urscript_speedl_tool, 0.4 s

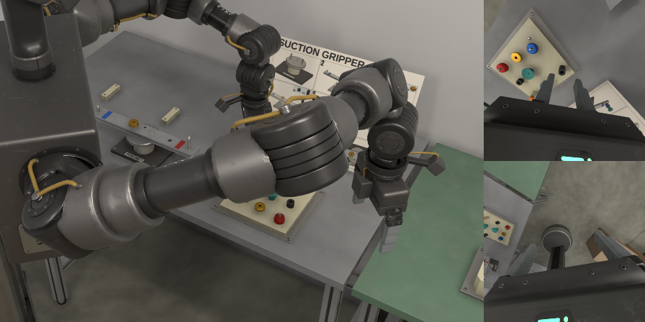R 257 893 847, 0 100 0, 26 0 -97, 110. L 64 1180 1394, -1 100 -1, -13 1 99, 38. Base. Camera 1311, 2 67 74, 100 -3 0

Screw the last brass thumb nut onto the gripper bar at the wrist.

speedl(in_tool([0.000, 0.000, 0.000, 0.00, 0.00, 0.00]), a=5) # right
rq_move(0) # right
speedl(in_tool([-0.009, -0.201, 0.052, -0.01, 0.00, -1.58]), a=5) # left
rq_move(167) # left
set_base([0.000, 0.000, 0.000])
